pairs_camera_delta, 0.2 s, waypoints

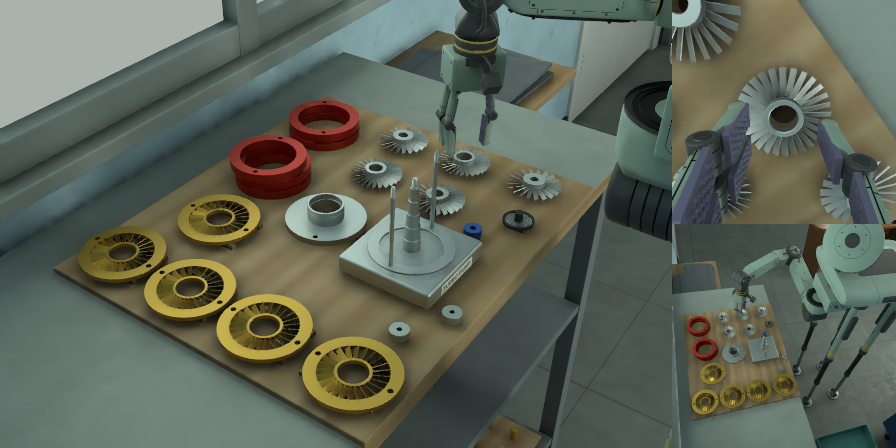R 204 -139 1403, 0 81 59, 97 -14 19, 50. Base. Camera 780, -1 -81 -59

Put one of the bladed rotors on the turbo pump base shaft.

position x=+0 y=+15 z=+11 rotation rx=-0.5 ry=+0.3 rz=-0.4
